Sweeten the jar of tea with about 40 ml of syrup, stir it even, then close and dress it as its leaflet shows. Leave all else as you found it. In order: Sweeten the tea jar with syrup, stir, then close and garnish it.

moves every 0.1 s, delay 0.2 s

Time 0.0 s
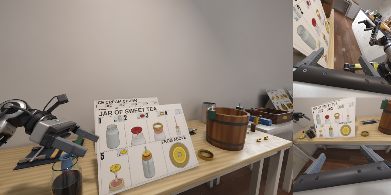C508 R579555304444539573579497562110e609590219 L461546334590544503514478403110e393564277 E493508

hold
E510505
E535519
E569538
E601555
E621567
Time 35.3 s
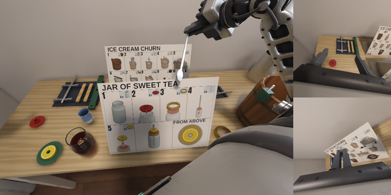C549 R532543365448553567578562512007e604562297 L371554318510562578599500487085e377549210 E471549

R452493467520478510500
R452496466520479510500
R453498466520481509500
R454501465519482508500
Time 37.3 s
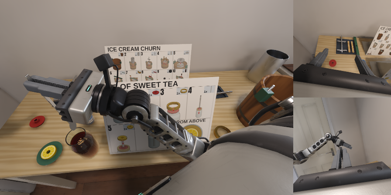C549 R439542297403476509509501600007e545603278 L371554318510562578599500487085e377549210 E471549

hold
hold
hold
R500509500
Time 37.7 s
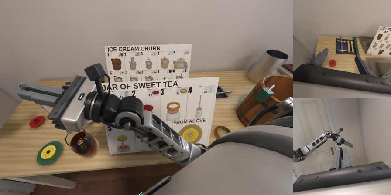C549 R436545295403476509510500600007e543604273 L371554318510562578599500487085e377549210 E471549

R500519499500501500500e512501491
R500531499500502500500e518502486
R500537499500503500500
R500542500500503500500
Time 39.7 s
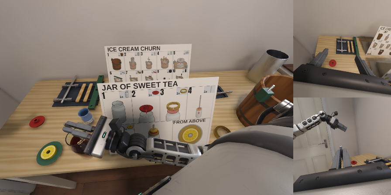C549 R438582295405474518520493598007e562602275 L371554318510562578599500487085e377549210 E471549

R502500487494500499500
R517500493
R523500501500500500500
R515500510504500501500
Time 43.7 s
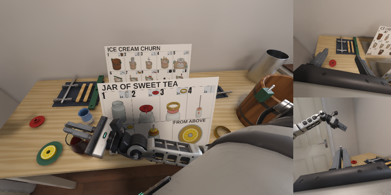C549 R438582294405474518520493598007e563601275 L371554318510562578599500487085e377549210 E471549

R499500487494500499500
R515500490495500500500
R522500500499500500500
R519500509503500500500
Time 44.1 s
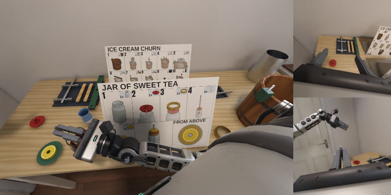C549 R434582291405476519520498598007e557603270 L371554318510562578599500487085e377549210 E471549

R503500513506500501500
R487500510506500501500
R479500501502500500500
R480499492497500500500
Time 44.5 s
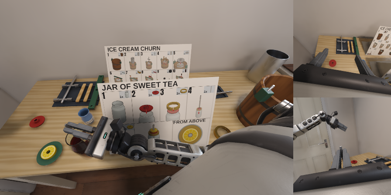C549 R440582294405475518520495598007e563601275 L371554318510562578599500487085e377549210 E471549

R494500488494500499500
R510500489494500499500
R521500497498500500500
R522500506502500501500
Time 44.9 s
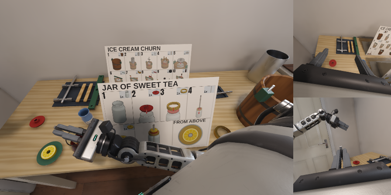C549 R433582292405475519520497598007e556603271 L371554318510562578599500487085e377549210 E471549

R508500512505500501500
R492500512506500501500
R480500504503500500500
R478499495499500499500
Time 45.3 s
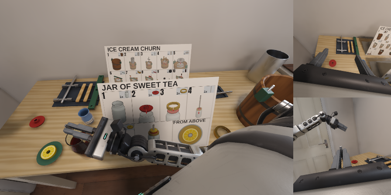C549 R439582294405474518520495598007e563601274 L371554318510562578599500487085e377549210 E471549

R489500489495500499500
R505500488494500499500
R519500494
R523500503501500500500
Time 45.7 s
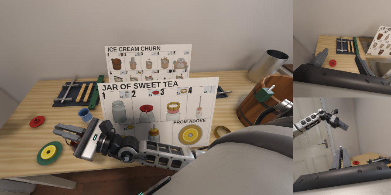C549 R433582292405476519520497598007e556603272 L371554318510562578599500487085e377549210 E471549

R513500511504500501500e514495519
R497500514506500501500e498497521
R483500507
R477500498500500500500
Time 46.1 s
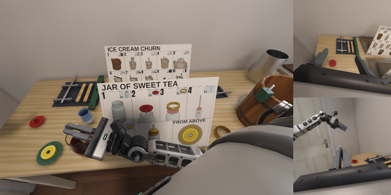C549 R440582294405475518520495598007e563602273 L371554318510562578599500487085e377549210 E471549

R485500490496500500500
R500500487494500499500
R516500492
R523499499499500500500
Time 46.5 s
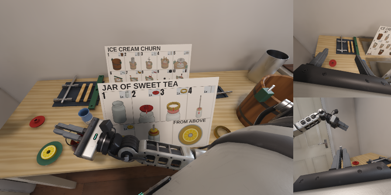C549 R433583292405475519520497598007e556603273 L371554318510562578599500487085e377549210 E471549

R517500502
hold
hold
R500499500
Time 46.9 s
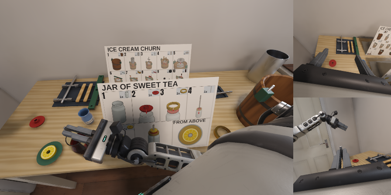C549 R440582291405476519520499598007e563602270 L371554318510562578599500487085e377549210 E471549

hold
R500500500
hold
hold
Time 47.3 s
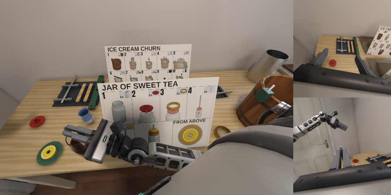C549 R440582291405476519520499598007e563602270 L371554318510562578599500487085e377549210 E471549

R499500507503500500500
R496500513506500501500
R486500510505500501500
R478501501
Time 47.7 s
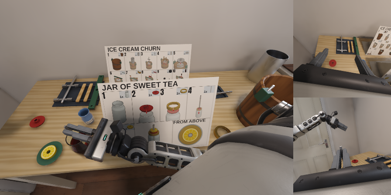C549 R440582293405475519520496598007e563602272 L371554318510562578599500487085e377549210 E471549

R482500492497500499500
R495500487494500499500
R512499490495500499500
R523499497498500500500
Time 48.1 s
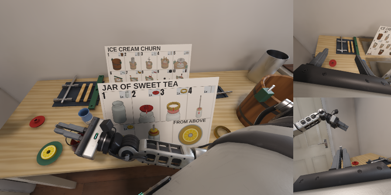C549 R433583293405475518520496598007e557603274 L371554318510562578599500487085e377549210 E471549

R519500507502500501500
R508500513505500501500
R490501511505500500500
R478501504503500500500
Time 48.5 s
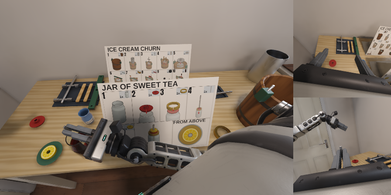C549 R440582293405475519520497598007e563602271 L371554318510562578599500487085e377549210 E471549

R479499494499500500500
R490499487495500499500
R508500488494500499500
R521500495
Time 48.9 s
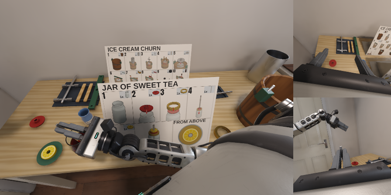C549 R433582293405475518520495598007e557603275 L371554318510562578599500487085e377549210 E471549

R521500505501500501500
R512500512505500501500
R495500512506500501500
R481501506504500500500
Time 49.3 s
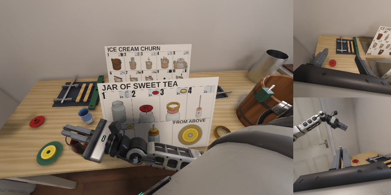C549 R440582292405475519520497598007e562602271 L371554318510562578599500487085e377549210 E471549

R478499497499500500500
R485500489495500499500
R503500488494500499500
R518500492496500500500
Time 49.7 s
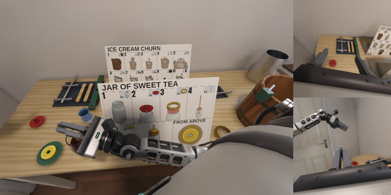C549 R433582293405474518520495598007e558602275 L371554318510562578599500487085e377549210 E471549

R522500501500500500500
R516500510504500501500
R500500513506500501500
R485500510505500500500
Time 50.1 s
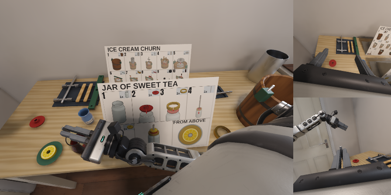C549 R439582292405476519520498598007e562602270 L371554318510562578599500487085e377549210 E471549

R478499500501500500500
R481500490497500500500
R497500487494500499500
R514500490494500499500
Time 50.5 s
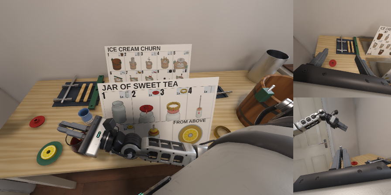C549 R434582294405474518520494598007e558602276 L371554318510562578599500487085e377549210 E471549

R522499499499500500500
R520500508503500501500e521494513
R505500512505500501500e506496519
R489500511504500501500e490500516
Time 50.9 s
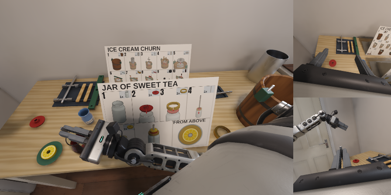C549 R439582292405476519520498598007e561603270 L371554318510562578599500487085e377549210 E471549

R483500504500500500500
R487500498496500499500
R497500498495500499500
R505500501496500499500
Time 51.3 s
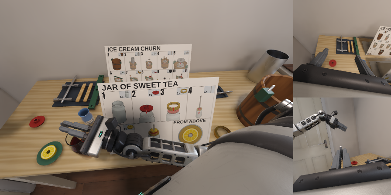C549 R435582295405474518520495598007e560602275 L371554318510562578599500487085e377549210 E471549

hold
R502500501
hold
hold
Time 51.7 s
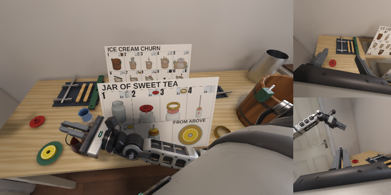C549 R436582295405477519520500598007e559603272 L371554318510562578599500487085e377549210 E471549

hold
hold
hold
hold
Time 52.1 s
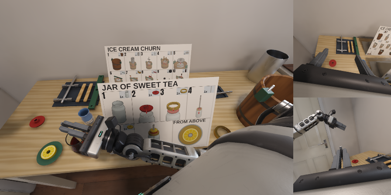C549 R436582295405477519520500598007e559603272 L371554318510562578599500487085e377549210 E471549

hold
hold
R500488500500499501500
R500476500500498501500
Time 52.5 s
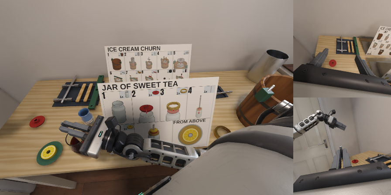C549 R436582295405477519520500598007e559603272 L371554318510562578599500487085e377549210 E471549

R500466500500497500500
R500460500500497500500
R500455500500497500500
R500455500500497500500e477502494
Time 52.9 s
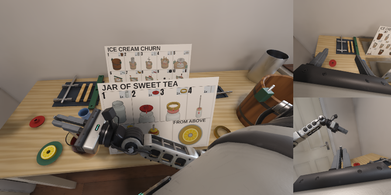C549 R436574295404476517517500598007e557603270 L371554318510562578599500487085e377549210 E471549

R502456501500496500500e479501506
R505459505499496500500e479500509
R513466511497497500500e486500508
R522475518496498500500
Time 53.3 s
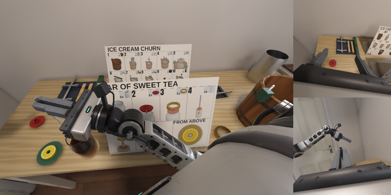C549 R437553295403477511512500599007e548604267 L371554318510562578599500487085e377549210 E471549

R532484526494499500500
R538489531492500500500
R540492533490502499500
R541493534489503498500
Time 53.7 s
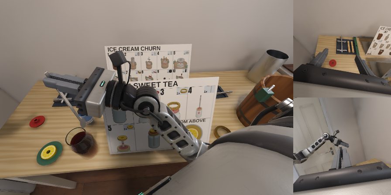C549 R448543304403478510509507599007e547604273 L371554318510562578599500487085e377549210 E471549

R541493535488505498500e529492515
R542493535487506498500
R542494535486507497500
R542495535485509496500
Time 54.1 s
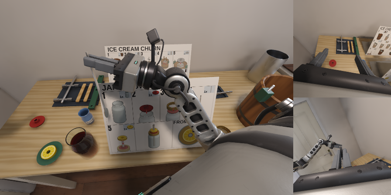C549 R465540318403483519514523596007e559601279 L371554318510562578599500487085e377549210 E471549

R543496535485511495500
R544497535484512495500
R545498535483513494500
R546499534482515493500
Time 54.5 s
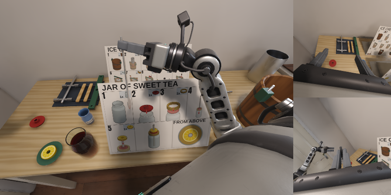C549 R483538333406495533528542586007e568598284 L371554318510562578599500487085e377549210 E471549

R547501533481516493500
R548503533481518493500
R548505533480519492500
R549506532480520491500
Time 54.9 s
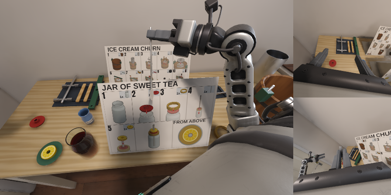C549 R503538346415515551549558565007e576592291 L371554318510562578599500487085e377549210 E471549

R551509530479521490500
R548510526481520491500
R531507516488513494500
hold
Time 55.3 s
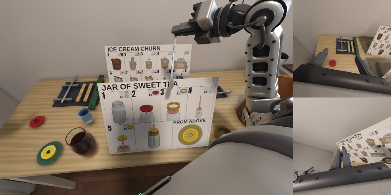C549 R524541359436542565571564528007e586581299 L371554318510562578599500487085e377549210 E471549

hold
R499500500500500500500
hold
hold
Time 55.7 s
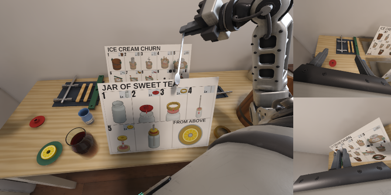C549 R529542362443549566575563518007e590576301 L371554318510562578599500487085e377549210 E471549

hold
R521507509492509496500
R542515519483519492500
R552520522480523491500
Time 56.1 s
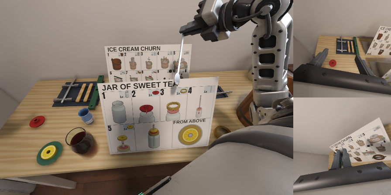C549 R530542362444550566576563517007e590576301 L371554318510562578599500487085e377549210 E471549

R552522520481523491500e521472501
R550525518481523492500e523471497
R549527516482523492500e522469496
R547529514483522493500e518471496
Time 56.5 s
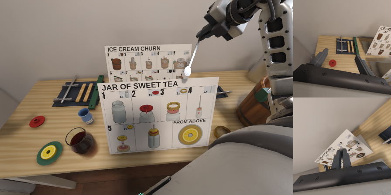C549 R551551371473574562582552474007e597566302 L371554318510562578599500487085e377549210 E471549

R546531512484521494500e512479497
R544533511486520494500
R542535510487520495500
R540537508488518496500
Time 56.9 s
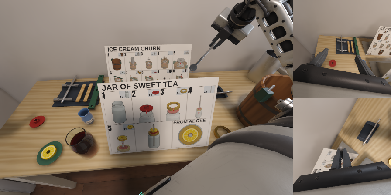C549 R571564377499589546571533438007e605555301 L371554318510562578599500487085e377549210 E471549

R538538507489517496500
R536539507491516497500
R535539507492515498500
R533541506493514498500
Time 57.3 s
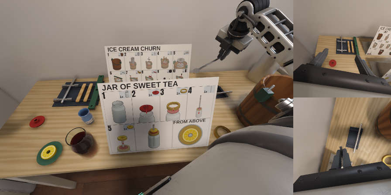C549 R588580381515595528553516417007e605552302 L371554318510562578599500487085e377549210 E471549

R532542505494513498500
R530544505495512499500
R529544505496511499500
R527545505497510499500
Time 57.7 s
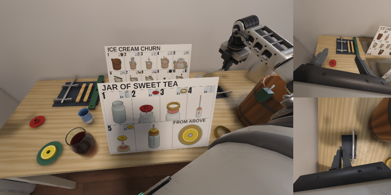C549 R603598383521597514535506406007e603553304 L371554318510562578599500487085e377549210 E471549

R526545504498509500500
R522544504498507500500
R517541504499505500500
R510535503500503500500
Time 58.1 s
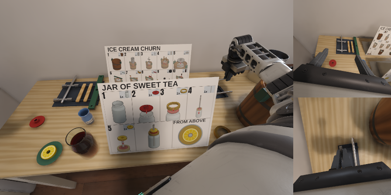C549 R614614384523597506522501402007e597559309 L371554318510562578599500487085e377549210 E471549

R504528502
R500519501
R499512501500500500500
hold
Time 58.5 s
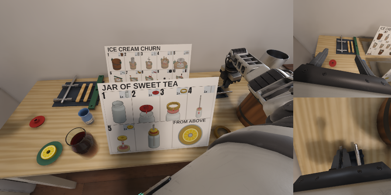C549 R619631385524597504516500401007e588562314 L371554318510562578599500487085e377549210 E471549

hold
R500500500
hold
hold
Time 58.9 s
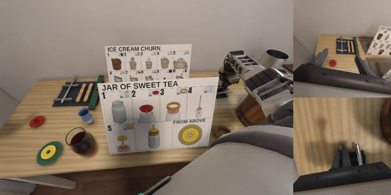C549 R619633385524597504516500401007e586562316 L371554318510562578599500487085e377549210 E471549

hold
hold
hold
hold
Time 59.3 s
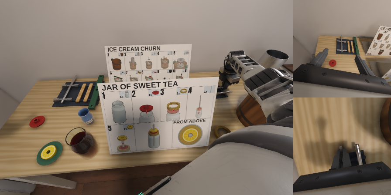C549 R619633385524597504516500401007e586562316 L371554318510562578599500487085e377549210 E471549

hold
R500492500
R499483500
R496472500501499500500e516498488
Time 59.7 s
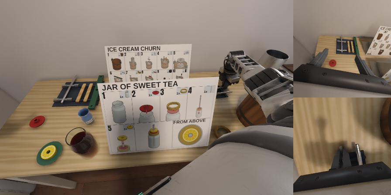C549 R619633385524597504516500401007e586562316 L371554318510562578599500487085e377549210 E471549

R491465500501497500500e518497485
R485459499502494500500
R479456499503492501500
R475454498503490501500
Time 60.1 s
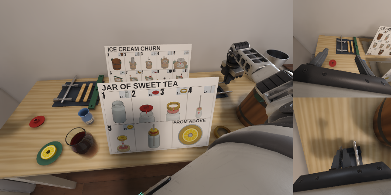C549 R616620385524597506519501402007e592561312 L371554318510562578599500487085e377549210 E471549

R472453498504489501500
R470454497505489502500e514487490
R469455497506488502500
R468456497507486502500
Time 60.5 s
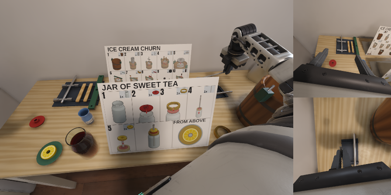C549 R605600385522596515534507406007e601555305 L371554318510562578599500487085e377549210 E471549

R467456496508485502500
R465457495509485503500
R463459494510484503500
R461461493511482504500
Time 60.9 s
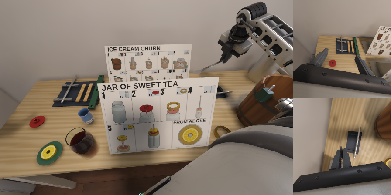C549 R592582383515594530552518416007e606551302 L371554318510562578599500487085e377549210 E471549

R459462492512481505500
R458464490514481505500
R456465488515480505500
R454468487516479506500
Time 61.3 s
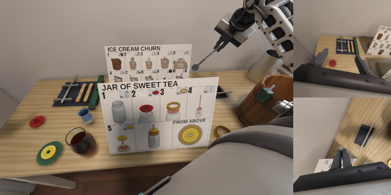C549 R575565380500588548570534437007e606552300 L371554318510562578599500487085e377549210 E471549

R452470485517478507500
R451473483518477508500
R450475481518477508500
R449478479519477508500
